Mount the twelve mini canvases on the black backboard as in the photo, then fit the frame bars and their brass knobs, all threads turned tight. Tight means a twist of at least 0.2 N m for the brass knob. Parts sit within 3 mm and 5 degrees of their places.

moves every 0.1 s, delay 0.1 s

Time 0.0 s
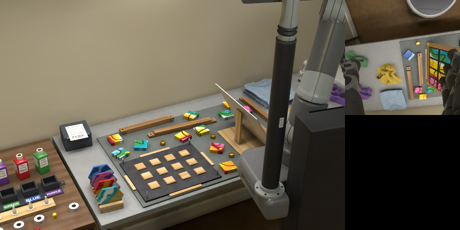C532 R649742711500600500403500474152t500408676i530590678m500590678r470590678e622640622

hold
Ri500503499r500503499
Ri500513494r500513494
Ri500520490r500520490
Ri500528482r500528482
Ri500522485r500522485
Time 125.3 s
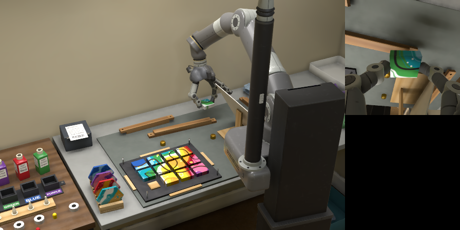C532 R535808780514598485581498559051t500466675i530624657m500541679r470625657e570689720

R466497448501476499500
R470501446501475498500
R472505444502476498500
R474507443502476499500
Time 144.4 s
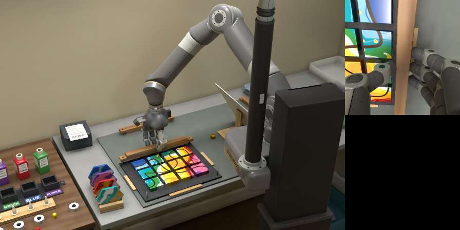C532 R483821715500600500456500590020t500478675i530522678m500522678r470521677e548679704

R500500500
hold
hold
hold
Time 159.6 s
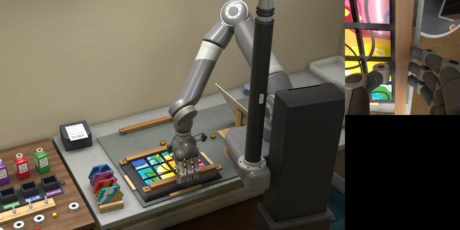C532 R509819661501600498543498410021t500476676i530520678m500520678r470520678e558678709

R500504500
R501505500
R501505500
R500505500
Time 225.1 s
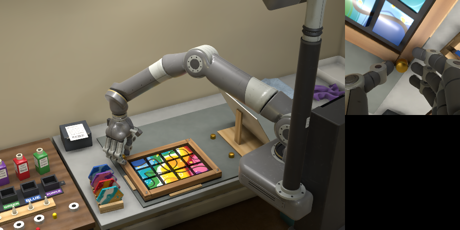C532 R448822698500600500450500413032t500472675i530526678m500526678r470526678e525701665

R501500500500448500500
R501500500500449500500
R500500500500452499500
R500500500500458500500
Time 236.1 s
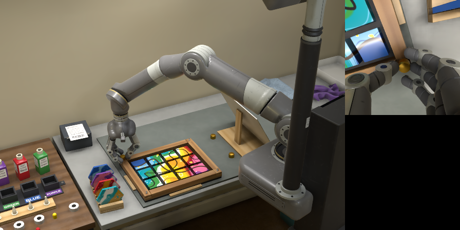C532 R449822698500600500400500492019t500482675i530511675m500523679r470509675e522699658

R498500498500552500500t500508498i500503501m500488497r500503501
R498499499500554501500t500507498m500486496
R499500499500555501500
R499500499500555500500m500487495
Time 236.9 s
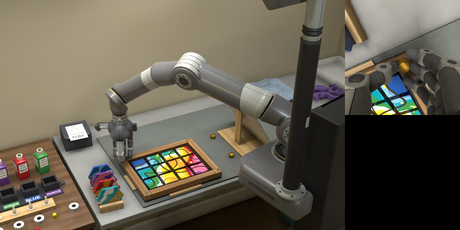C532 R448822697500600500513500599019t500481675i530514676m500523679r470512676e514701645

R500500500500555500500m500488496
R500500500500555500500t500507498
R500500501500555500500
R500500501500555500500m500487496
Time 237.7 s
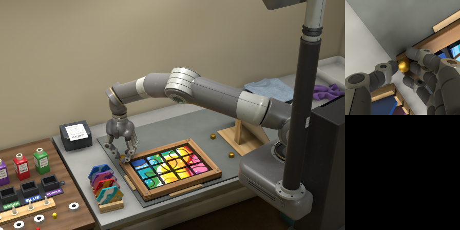C532 R447822698499600500596501473019t500480676i530514676m500523680r470512676e508708634

R501500500500551499500
R501500500500544500500t500506498m500489496
R501500500500535500500t500505498i500501500m500490497r500501500
R500500500500520500500m500491497
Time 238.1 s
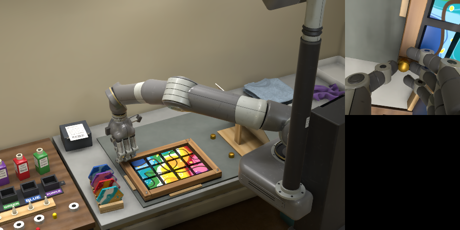C532 R447822699500600500551500414020t500480676i530515677m500522680r470513677e506713629

R500500500500507500500
Rm500490496
Rt500507498m500489496
Rt500505498i500499500m500492497r500499500
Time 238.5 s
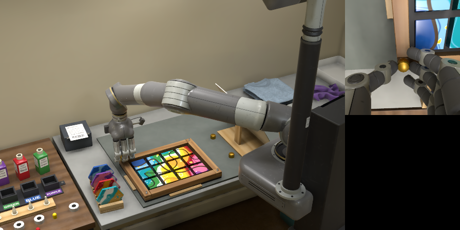C532 R448822699500600500534500406020t500479676i530516677m500522679r470514677e505715628

Rt500502499i500499500m500497499r500499500e499504496
R500499500t500499500i500501500m500501500r500501500
Rt500498500i500503500m500502500r500503500e499505495
R500498500t500497500i500505500m500503500r500505500
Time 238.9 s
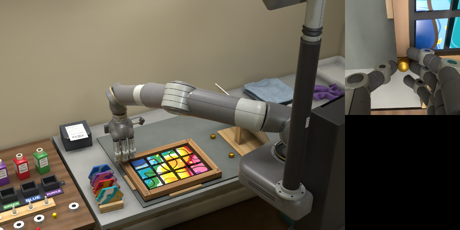C532 R447822699500600500534500406022t500478676i530516677m500524679r470514677e505716627

R501495500t500495500i500505500m500504500r500505500
R503489501t500490500i500510501m500506500r500512501
R509483504t500492500i500509501m500504499r500511501
R515478508500499500500t500495500
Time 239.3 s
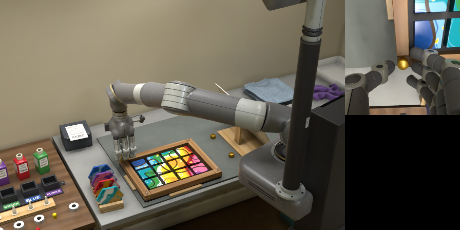C532 R448819699500600500534500406030t500474676i530522677m500527679r470520677e505715626

R525476514500495500500r500504500
R535477518500490500500e507474502
R544482522500482500500i500501500r500501500
R549487524500474499500
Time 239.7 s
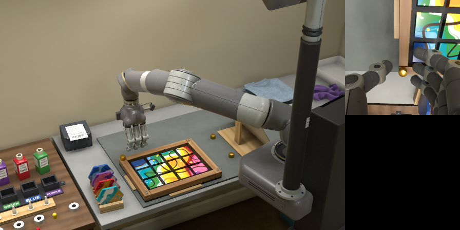C532 R461808705499600501545501411037t500469676i530528678m500529678r470528678e507704625

R551494524500467499500e518467523
R551499523500462499500e522467528
R551501524500461499500e523473530
R550501525500461499500e523479531
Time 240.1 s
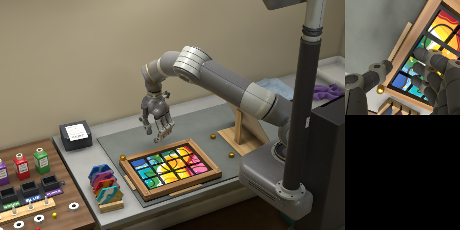C532 R484806716499600501584501446037t500469676i530529678m500530678r470529678e515689635

R549501527500461499500e524482532
R548501528500461500500e525484533
R548503528500461500500e527487534
R548506527500461499500
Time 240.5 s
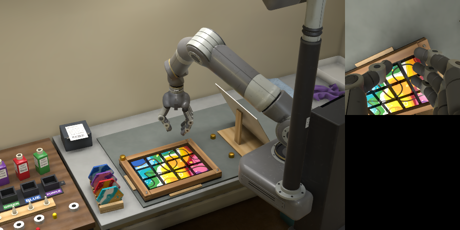C532 R506807728499600500600501504037t500469676i530529678m500530678r470529678e527681649

R549509526500461499500
R549511526500464500500
R547512525500471500500
R544513522500479500500
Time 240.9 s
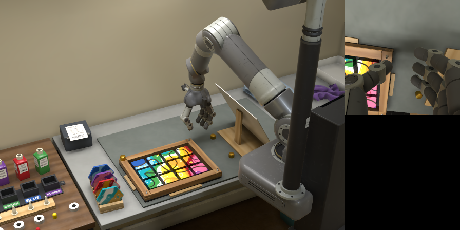C532 R528812740500600500582500557037t500469676i530529678m500530678r470529678e540678664

R536514518500487500500
R528514514500493500500
R519514510
R511512506
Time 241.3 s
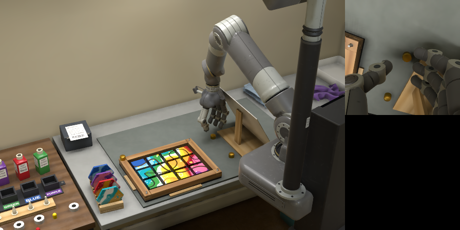C532 R543818747500600500570500571037t500469676i530529678m500530678r470529678e550680675

R504507502
R501502500
hold
hold
R497503502
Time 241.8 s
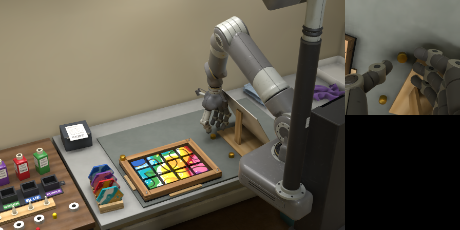C532 R545820748500600500571500571037t500469676i530529678m500530678r470529678e551682677

R493506505
R490510506
R489514506
R493515503
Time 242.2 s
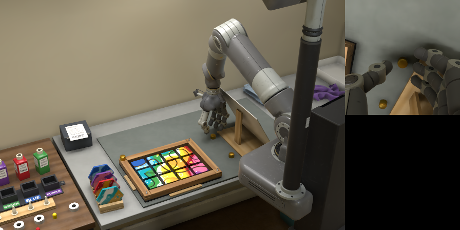C532 R542823750500600500571500571037t500469676i530529678m500530678r470529678e549685679

R497513501
R500509501
R500505500
R499502499
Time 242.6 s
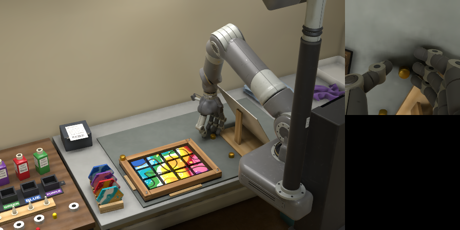C532 R540829751500600500571500571037t500469676i530529678m500530678r470529678e548690681

R498501499
R496501498
R494501497
R493500496
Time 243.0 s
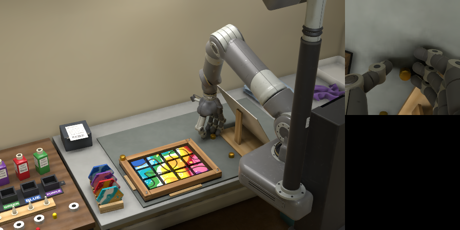C532 R539830750500600500571500571037t500469676i530529678m500530678r470529678e547691681

R493500496
R492500496
R492500496
R493500497
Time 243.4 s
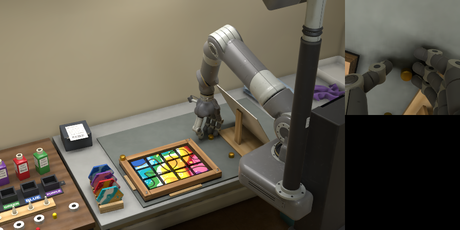C532 R536830749500600500571500571037t500469676i530529678m500530678r470530678e546691679

R494500497r500499500
R496500498
R497499498
R498496499
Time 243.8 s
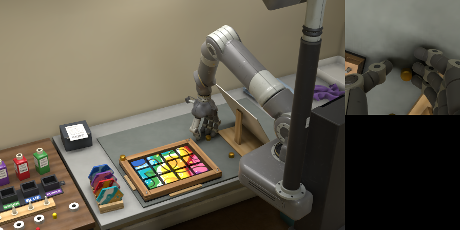C532 R534830748500600500571500571037t500469676i530529678m500530678r470530678e544691678

R500492500
R503489499
R506487497
R510489496
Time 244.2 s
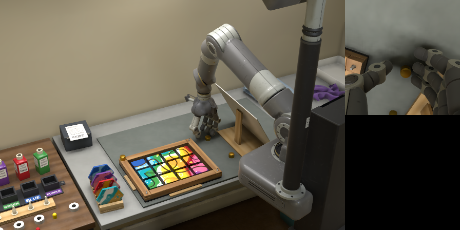C532 R534827747500600500571500571037t500469676i530529678m500530678r470529678e545688677

R512492496
R511495497
R507497498
R504498498
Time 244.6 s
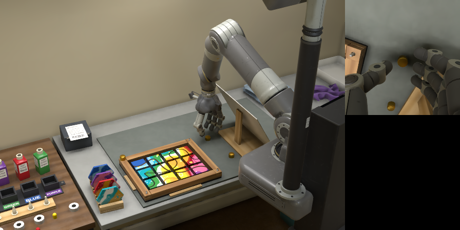C532 R538823745500600500571500571037t500469676i530529678m500530678r470529678e547684676

R501499499
hold
hold
R500503500500497500500
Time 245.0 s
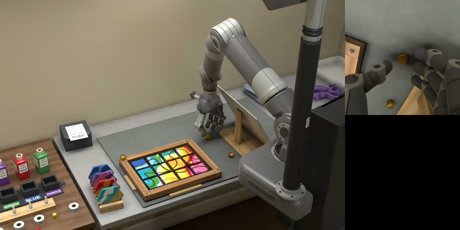C532 R539822745500600500571500571037t500469676i530529678m500530678r470529678e547683676

R499507500500494500500
R499510500500490500500
R499511500500488500500
R500512500500492500500
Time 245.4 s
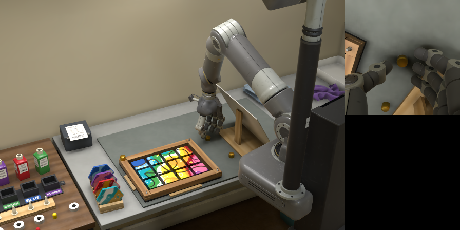C532 R539826745500600500562500579037t500469676i530529678m500530678r470529678e548684677

R500513500500496500500
R500510500
R500506500
hold
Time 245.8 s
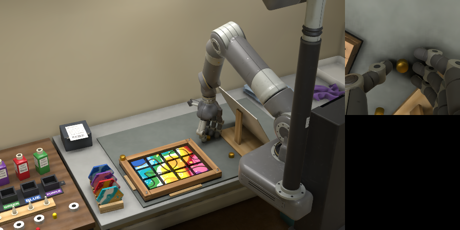C532 R538830745500600500557500582037t500469676i530529678m500530678r470529678e548688680

hold
Rt500509500i500492500m500491500r500491500
Rt500502499i500499500m500499500r500499500
Rt500507498i500498499m500496499r500498499
Rt500510497i500496499m500494498r500496499
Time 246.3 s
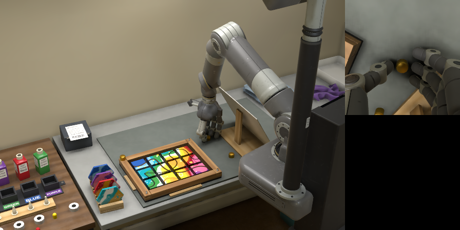C532 R539830745500600500557500582031t500472676i530525678m500526679r470524678e548688680

Rt500511497
Rt500508498r500495499
Ri500497500m500496499r500496499
Rt500504499m500495499r500497499
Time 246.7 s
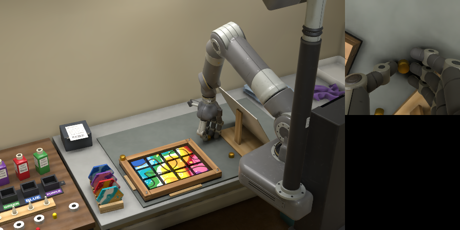C532 R539831745500600500557500582021t500479674i530521677m500524677r470522677e548688680

Ri500498500m500494499
R499496500t500504499
R498487501t500505499r500499500
R494478503500498500500i500499500
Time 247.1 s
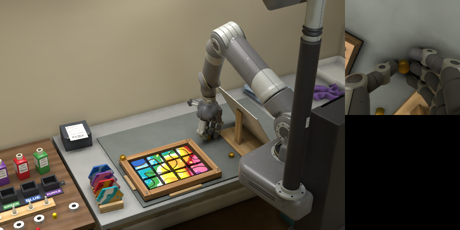C532 R538829745500600500557500582021t500479674i530519677m500524678r470519676e548688679

R488472505500493500500m500493498r500499500
R484472507500483500500i500499500r500499500
R483476506500471499500i500499500m500492498
R486480505500462500500r500499500
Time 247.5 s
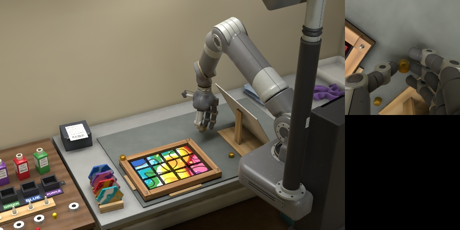C532 R533818747500600500540500592021t500480674i530518677m500524678r470518676e549682676

R489484502499459500500t500505499r500499500
R492485501500459500500i500499500
R493485500500458500500r500499500
R494484499500458500500t500506498m500492498
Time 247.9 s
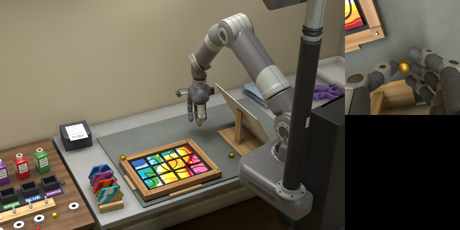C532 R528811748500600500486500599020t500480675i530518677m500524678r470517676e554678677

R495485498500458500500i500499500m500491498r500499500
R495486496499458500500
R493485496499458500500
R493486495500459500500r500499500
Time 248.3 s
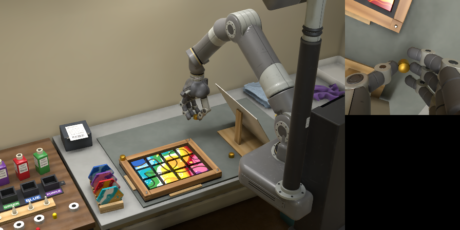C532 R525804747500600500423500563020t500480675i530517677m500523678r470517676e560674677

R493488494500458500500
R491490492500458500500
R489492491500459500500
R489494490500459500500
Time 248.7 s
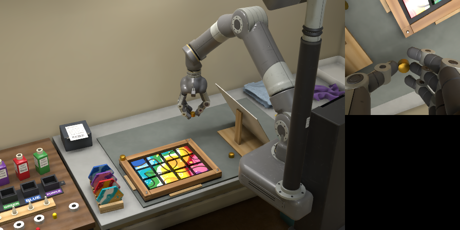C532 R521799744500600500400500503020t500480675i530517677m500523679r470516676e565671677

R488497490500458500500
R489502490500458500500
R491506489499458499500
R494509489500458500500
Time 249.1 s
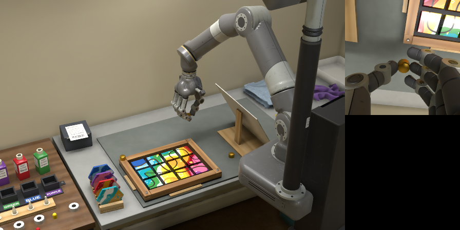C532 R517798740500600500414500448020t500480675i530517677m500523679r470516676e568671678

R496512490500458500500
R500515491500460500500
R502517492500462500500
R504520493500466500500
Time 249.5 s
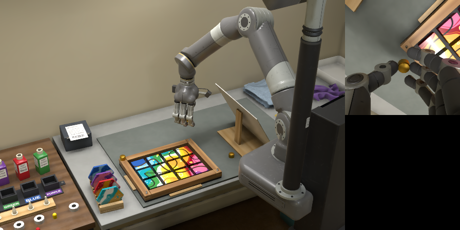C532 R515803736500600500463500407020t500480675i530517677m500523679r470516676e571673682

R504523493500473501500
R504523495500482501500
R503519497500492500500
R502514498
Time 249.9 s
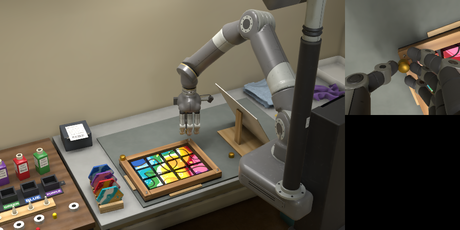C532 R517814733500600500506500400020t500480675i530517677m500523679r470516676e573678686

R501506499500500500500
hold
hold
hold
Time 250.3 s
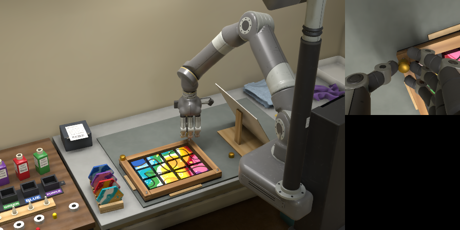C532 R517817732500600500506500400020t500480675i530517677m500523679r470516676e573679687

R500503500
R501505501
R501506501
R500505500
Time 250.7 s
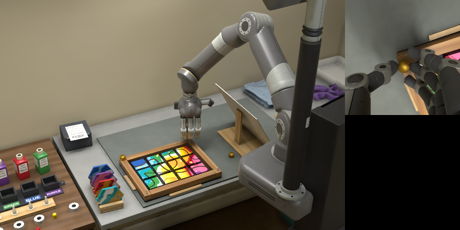C532 R518818733500600500506500400020t500480675i530517677m500523679r470516676e573680687

R500505500
R500505500
R500504500
R500502500
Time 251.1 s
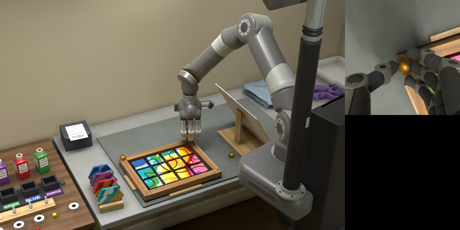C532 R518821733500600500506500400020t500480675i530517677m500523679r470516676e572682688

R500501500i500499500m500490497
hold
Rt500505499
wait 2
R500501499500505500500t500510497i500497499m500487496r500497500
R499501499500513500500t500515494i500495498m500484494r500494498
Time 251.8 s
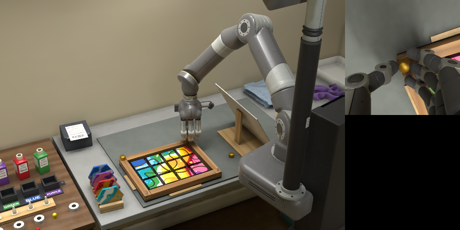C532 R518821733500600500506500400019t500481675i530516677m500524679r470516676e572682688

R499502499500524500500
R500502499500535500500i500496499m500483495
R499501498499546500500t500513496i500498500r500499500
R499501498499554500500t500512496
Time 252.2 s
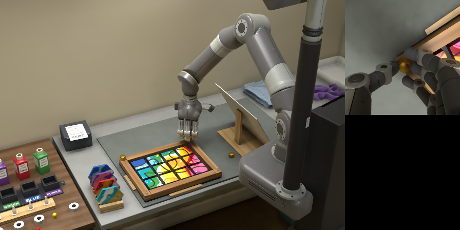C532 R518821733500600501479501402018t500482674i530512675m500524679r470511675e569681687

R499502498500557500500t500511496i500501500m500483494
R499502498500557500500t500510497m500485495r500501501e478496486
R498502498500557500500t500508497i500502501m500486496r500502501
R498502499500557500500i500502501m500487496
